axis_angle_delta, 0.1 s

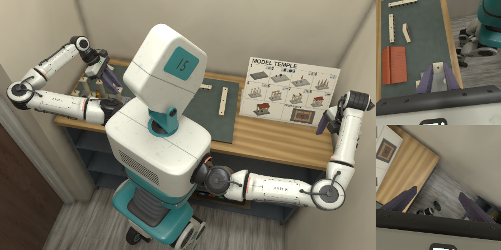R 442 -492 1119, 7 -6 -100, -64 -76 0, 128. L 235 412 1059, 18 -41 -89, -92 -40 -1, 30. Base. Camera -369 -391 2030, 51 34 -79, 57 -82 2

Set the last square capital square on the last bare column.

right position: 0.0 0.0 0.0; rotation: -0.99 0.11 -0.11 0.1
left position: -2.8 2.7 0.0; rotation: 0.45 0.84 0.31 0.6; gripper: 1.9
base: 0.0 0.0 0.0
